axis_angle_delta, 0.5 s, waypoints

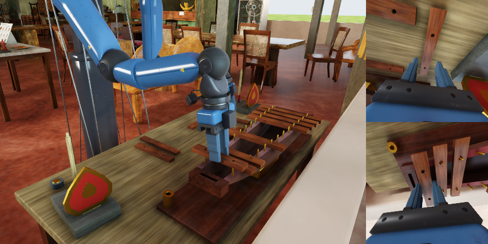R 661 -164 166, 15 0 -99, 2 100 0, 27. L 380 405 53, 30 1 -95, -5 100 0, 44. Base. Camera 953 -673 503, -58 71 -40, 78 63 1

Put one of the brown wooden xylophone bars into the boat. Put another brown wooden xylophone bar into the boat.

right position: 0.1 0.1 -1.7; gripper: 0.0
left position: -0.1 0.0 -3.5; gripper: 0.4
base: 0.0 0.0 0.0
